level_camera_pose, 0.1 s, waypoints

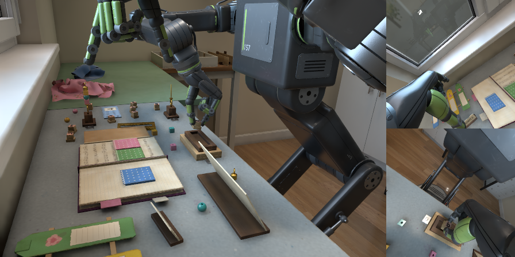R 20 263 733, -17 98 -7, 93 19 30, 4, tips 16 33 124, 16 59 125, 6 45 63, -10 43 56, -22 42 51. L -92 62 453, 0 100 0, 94 0 34, 72, tips 15 12 123, 16 -105 124, 6 -43 74, -10 -40 66, -22 -39 60. Base. Camera 330, 1 36 93, 100 -2 0
R505566433483598493593519530004t500500500i500500500m500500500r500500500l500500500 L477516363500600500594500534072t500500500i500500500m500500500r500500500l500500500 B500500500

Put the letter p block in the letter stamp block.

R505567434481598492590520538000t502513496i502488495l501499500 L477516363500600500594500534071r500500501 B500499500
